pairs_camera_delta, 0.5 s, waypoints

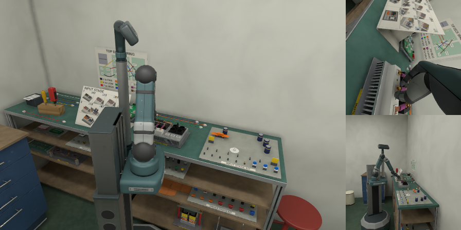R -133 80 1536, 36 64 68, -53 -46 71, 8, tips 15 30 125, 15 63 126, 6 44 73. Base. Camera 867, 4 -89 -45

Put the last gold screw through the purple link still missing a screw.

position x=+61 y=-4 z=-31 rotation rx=-0.3 ry=+6.6 rz=+3.5 grip=-1 thumb thumb_x=+0 thumb_y=+0 thumb_z=+0 index index_x=+0 index_y=+0 index_z=+0 middle middle_x=+0 middle_y=+0 middle_z=+0 | base forward=+0 left=+0 turn_left=+0.0
